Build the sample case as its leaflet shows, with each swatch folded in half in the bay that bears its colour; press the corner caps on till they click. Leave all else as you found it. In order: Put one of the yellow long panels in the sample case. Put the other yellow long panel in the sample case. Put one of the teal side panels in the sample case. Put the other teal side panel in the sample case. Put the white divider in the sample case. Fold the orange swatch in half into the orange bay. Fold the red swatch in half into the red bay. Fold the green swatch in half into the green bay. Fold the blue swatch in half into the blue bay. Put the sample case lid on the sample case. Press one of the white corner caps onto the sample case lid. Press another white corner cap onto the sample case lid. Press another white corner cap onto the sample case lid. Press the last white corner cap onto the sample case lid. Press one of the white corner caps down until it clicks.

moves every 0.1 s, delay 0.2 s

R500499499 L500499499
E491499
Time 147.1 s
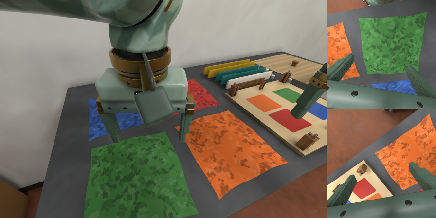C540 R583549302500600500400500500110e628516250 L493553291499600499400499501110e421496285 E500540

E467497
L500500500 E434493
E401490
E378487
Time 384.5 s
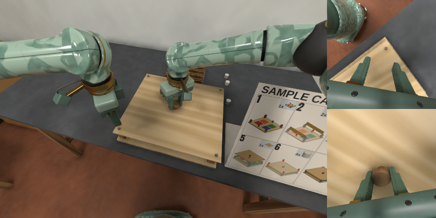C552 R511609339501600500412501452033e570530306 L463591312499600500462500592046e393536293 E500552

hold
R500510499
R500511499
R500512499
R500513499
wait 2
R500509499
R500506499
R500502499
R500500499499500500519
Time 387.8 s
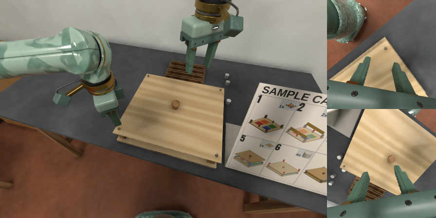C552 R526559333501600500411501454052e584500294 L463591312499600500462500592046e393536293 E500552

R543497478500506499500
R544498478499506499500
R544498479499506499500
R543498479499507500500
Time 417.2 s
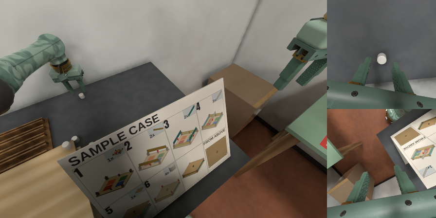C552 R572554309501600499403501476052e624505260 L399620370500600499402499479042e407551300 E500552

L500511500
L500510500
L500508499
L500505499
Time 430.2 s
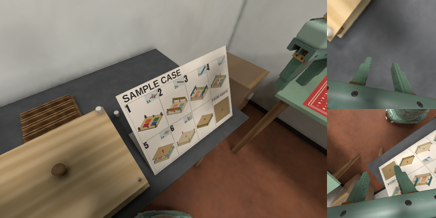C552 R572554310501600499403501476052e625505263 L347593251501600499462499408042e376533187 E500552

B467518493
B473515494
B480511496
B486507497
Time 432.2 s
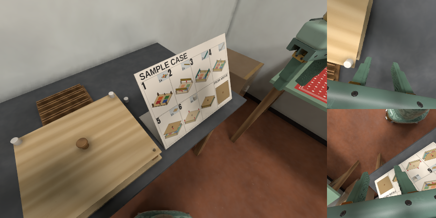C552 R572555310501600499403501476052e624505260 L371594279500600498424499435042e364534205 E500552

L532499538501518500500
L532499538501519499500
L532500538500519499500
L532500538500518500500
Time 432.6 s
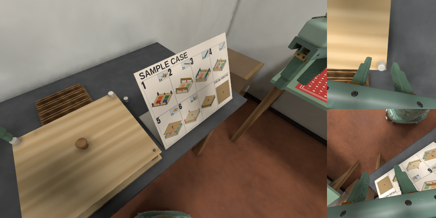C552 R572554309501600499403501476052e624505260 L385593295500600499409499458042e360535225 E500552

L532500538501518500500e507500548
L532499538501518500500e511501547
L531498538501519500500e515501548
L532501537500519500500
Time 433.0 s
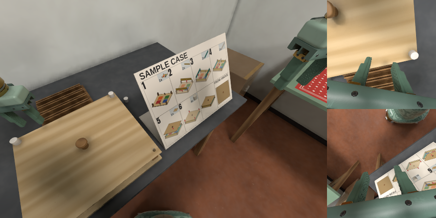C552 R572554309501600499403501476052e624505260 L399594312500600498401500485042e362537246 E500552

L532500538501518500500
L532499538501518499500
L532500537501518499500
L533502535501519500500
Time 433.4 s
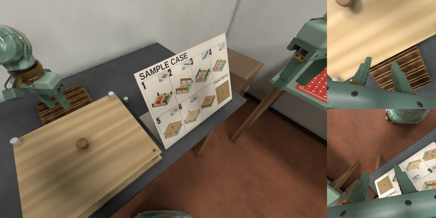C552 R572554309501600499403501476052e624505260 L413594328499600498401500512042e370538267 E500552

L534504533501519500500
L536505530501518500500
L537507528501518500500
L537508528501518500500
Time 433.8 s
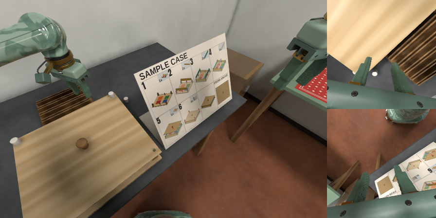C552 R572554309501600499403501476052e624505260 L428595342500600499408500539042e382540283 E500552

L536507528500518500500
L536507528500519500500
L535509527501518500500
L529514522501514499500
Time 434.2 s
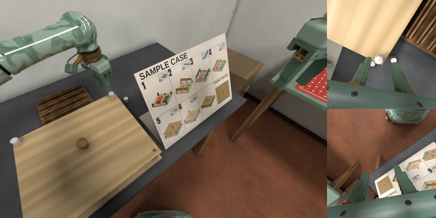C552 R572554309501600499403501476052e624505260 L444598354499600498422501563042e398543296 E500552

L520518516501510500500
L509520508501505500500
L501519503
L498512500
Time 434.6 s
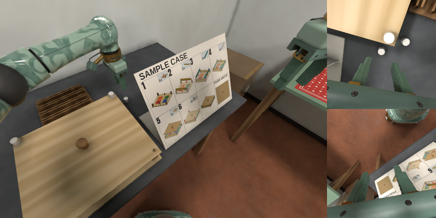C552 R572554309501600499403501476052e624505260 L455605363499600498436501577042e415548303 E500552

hold
hold
L499502500
L499506500
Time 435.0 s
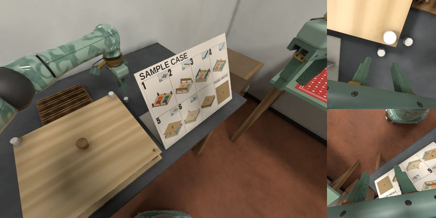C552 R572554309501600499403501476052e624505260 L455609363500600499436501577042e416551303 E500552

L500510499
L500513499
L500514499
L500514500501501500500
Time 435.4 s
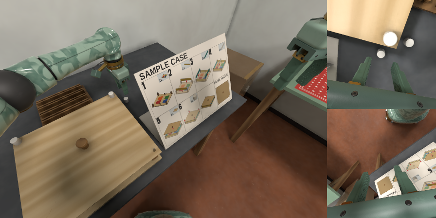C552 R572554309501600499403501476052e624505260 L455612363500600499436501577042e416552303 E500552

L501515499
L500515499
L500515500
L499515500
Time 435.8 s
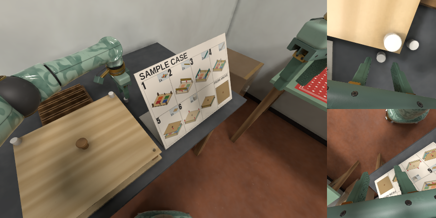C552 R572554309501600499403501476052e624505260 L455619363500600500437500577042e417555302 E500552

L500514499
L500512499
L500509499
L500506500
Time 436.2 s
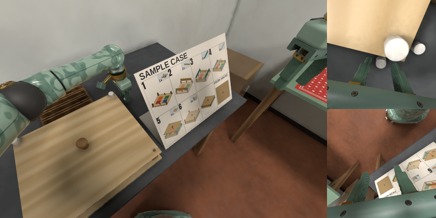C552 R572554309501600499403501476052e624505260 L455625363500600499436500577042e418559301 E500552

L500503500
hold
hold
L500499499500500500460
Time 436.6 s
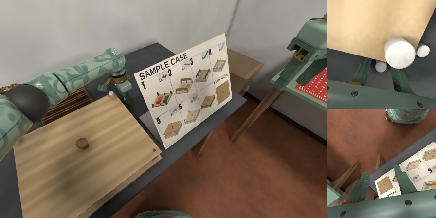C552 R572554309501600499403501476052e624505260 L455627363500600500437500577042e419560301 E500552

L500499500500500500460
L500500500500500500478
hold
hold
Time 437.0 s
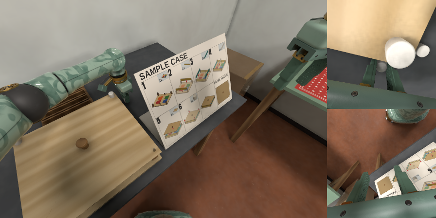C552 R572554309501600499403501476052e624505260 L455627363500600500437500577020e419560301 E500552

hold
L500491499
L500481499
L499470500
L500463499
L500458499
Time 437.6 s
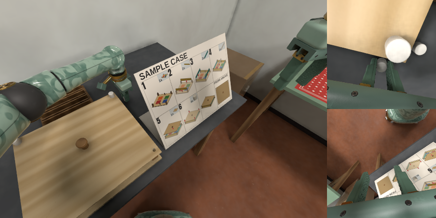C552 R572554309501600499403501476052e624505260 L455624363500600500437500577020e418559301 E500552

L498457497
L492461488499498500500
L487469478499496500500
L482480469500494500500
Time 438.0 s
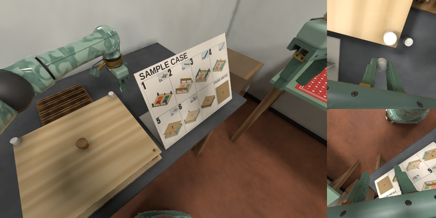C552 R572554309501600499403501476052e624505260 L455607363500600500437500577020e414550302 E500552

L480490463499493500500
L485496459499492500500
L494498457499492500500
L504499456499491500500
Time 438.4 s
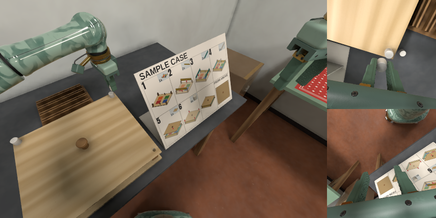C552 R572554309501600499403501476052e624505260 L448598351500600500431499572020e400545297 E500552

L510500456499490500500
L513500456499490500500
L513500456499491500500
L514501457499491500500
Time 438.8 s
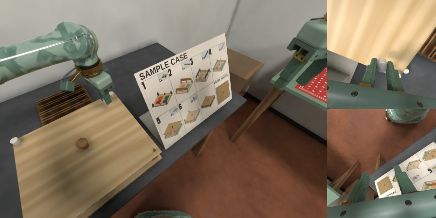C552 R572554309501600499403501476052e624505260 L448597333499600500422499562020e390543290 E500552

L515501458499490500500
L520501460499491500500
L525500462499491499500
L531500466499492499500
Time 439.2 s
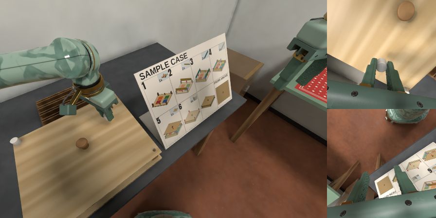C552 R572554309501600499403501476052e624505260 L454597315499600500414499551020e387541288 E500552

L534500471499493499500
L536500473499493500500
L537500475500493500500
L540500481500494499500
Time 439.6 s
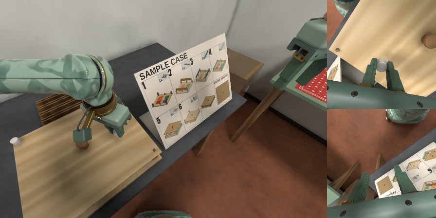C552 R572554309501600499403501476052e624505260 L466597300499600499408499540020e394538294 E500552

L541500489499496499500
L539501498499497499500
L534502504500498499500
L524504505e522507506
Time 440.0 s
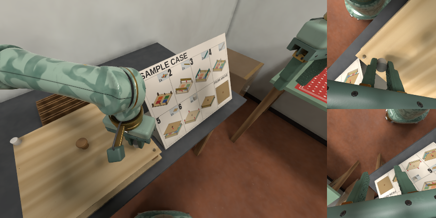C552 R572554309501600499403501476052e624505260 L482597292499600499405499532020e411535303 E500552

L513506503
L505505502
hold
hold
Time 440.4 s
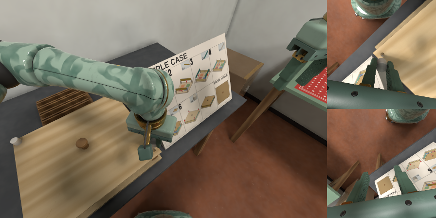C552 R572555310501600499403501476052e624505260 L493599294499600499405500530020e422537306 E500552

hold
L499502499
L499505499
L498508500
L497510500
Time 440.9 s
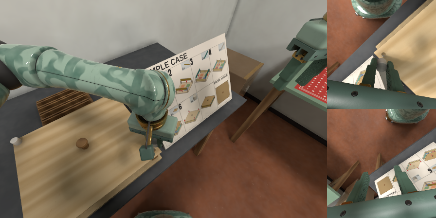C552 R572555310501600499403501476052e624505260 L493600294500600499405500530020e422538306 E500552

L497511499
L498511499
L499508500
L500505500
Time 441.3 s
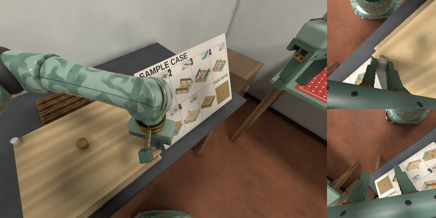C552 R572555310501600499403501476052e624505260 L492604294500600499405500530020e421541305 E500552

L500503500
hold
hold
L500499499
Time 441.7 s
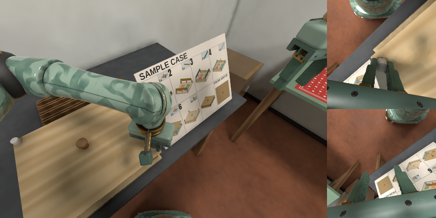C552 R572555310501600499403501476052e624505260 L492607294500600499405500530020e421543305 E500552

hold
L500500499
L500501500
L500503500501500501500
L500504500
L500505500
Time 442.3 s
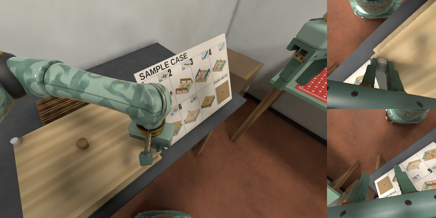C552 R572555310501600499403501476052e624505260 L492608294499600499405500530020e421543305 E500552

L500506500
L500506501
L500504501
L500503501
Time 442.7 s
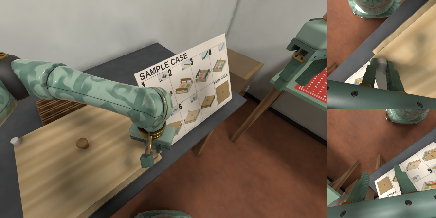C552 R572555310501600499403501476052e624505260 L492610293499600499405499530020e422544305 E500552

L500504501
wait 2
L500506501
L500507501
L500509501
L500510501
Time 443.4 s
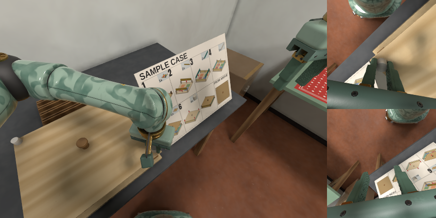C552 R572555310501600499403501476052e624505261 L492610294499600500405499530020e422545306 E500552

L500511502
L500513502
L500513501
L500514501
hold
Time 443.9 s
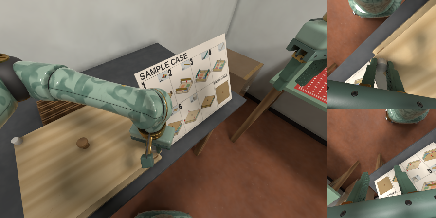C552 R572555310501600499403501476052e624505261 L492611294499600500405499530021e422545306 E500552

hold
hold
hold
L500508501
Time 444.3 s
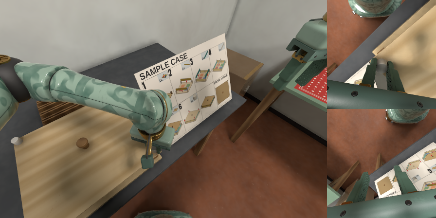C552 R572555310501600499403501476052e624505261 L492611294499600500405499530021e422546306 E500552

L500506501
L500503501
L500501501
L500498501e499502500
L500496500
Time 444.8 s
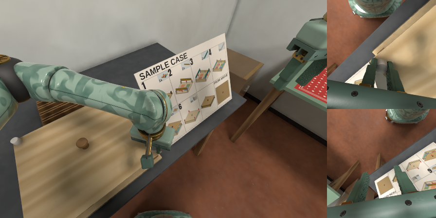C552 R572554310501600499403501476052e624505261 L492611294499600500405499530020e422546305 E500552

hold
L500496500
L500496499500500500500
hold
hold
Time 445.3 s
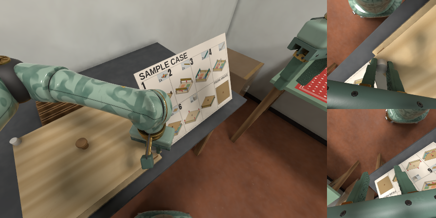C552 R572554309501600499403501476052e624505260 L492611294499600500405499530020e421546305 E500552

L500498500
L500499500500500500522
hold
hold
hold
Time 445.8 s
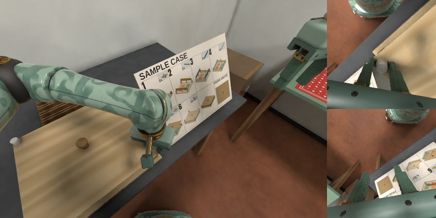C552 R572554309501600499403501476052e624505260 L492611294499600500405499530042e421546305 E500552

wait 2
L500497499
L500493499
L500490500
L499489500
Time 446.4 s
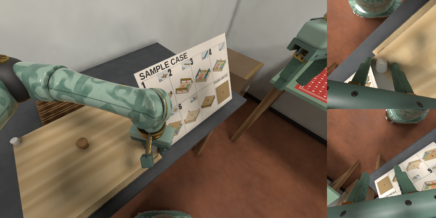C552 R572554309501600499403501476052e624505260 L492610294499600500405499530042e421545305 E500552

L499490500499500499500
L500492500
hold
hold
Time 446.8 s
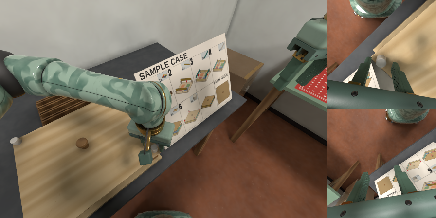C552 R572554309501600499403501476052e624505260 L492606294500600499405500530042e421542305 E500552

hold
L500500500500499500460
L500500500500500500460
L500499500500500500469
hold
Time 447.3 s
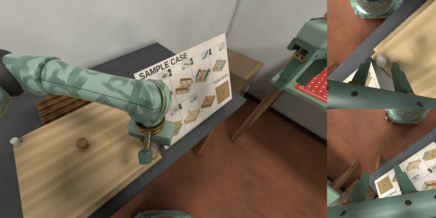C552 R572554309501600499403501476052e624505260 L492605294500600499404500530031e421542305 E500552

hold
L499500499
hold
hold
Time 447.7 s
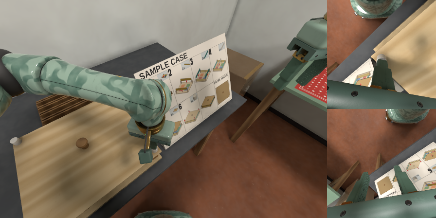C552 R572554309501600499403501476052e624505260 L492605294500600499405500530000e421541305 E500552

hold
L500501500
L501502500
L501503500501500500500
L500503500
L500503499
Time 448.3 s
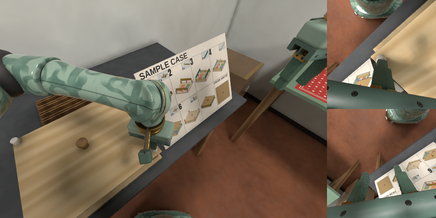C552 R572554309501600499403501476052e624505260 L492606294500600499405500530000e421542305 E500552

L500504499
L500505499500500501500
L500506499
hold
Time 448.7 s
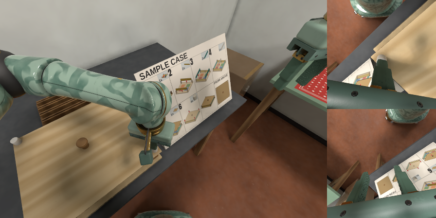C552 R572554310501600499403501476052e624505260 L492606294500600500404500530000e421542305 E500552

hold
L500507499
L500509499
L500510499
L500512499
L500513499
L500514499
L500516499
L500517499
L500500501500500500510
L500500501500500500505
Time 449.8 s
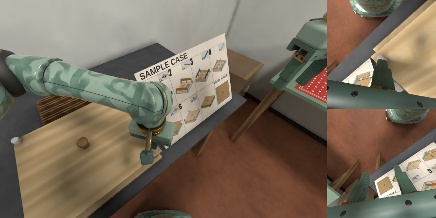C552 R572554310501600499403501476052e624505261 L492606295499600500405499530000e421542306 E500552

hold
L499501499
hold
L499500499
